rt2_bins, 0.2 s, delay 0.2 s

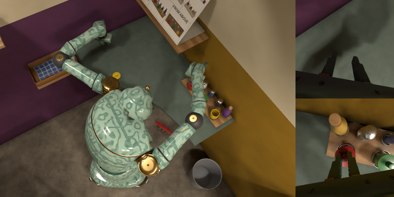R 622 103 99, 22 12 -97, 47 -88 0, 15. L 252 625 82, 16 19 -97, 75 -67 -1, 37. Base. Camera -15 -384 1451, 22 34 -91, 88 -47 3

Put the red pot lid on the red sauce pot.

0 128 128 127 128 128 128 254 128 128 128 128 128 128 169 128 128 128
